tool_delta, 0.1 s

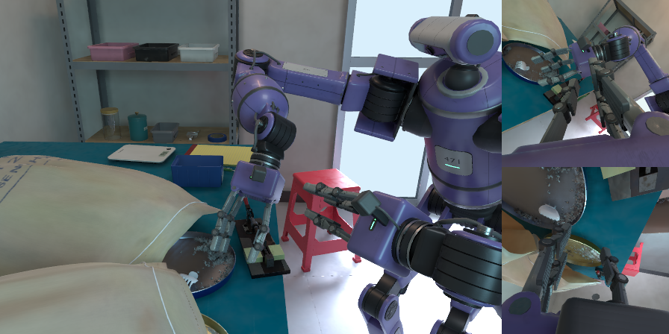R -22 430 653, -30 81 -50, 92 12 -37, 57. L 119 293 566, -52 14 84, 44 -80 41, 24. Camera 528, 0 37 93, 100 -1 0

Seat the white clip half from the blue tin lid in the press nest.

R499476525501499500500 L500503498485499511500
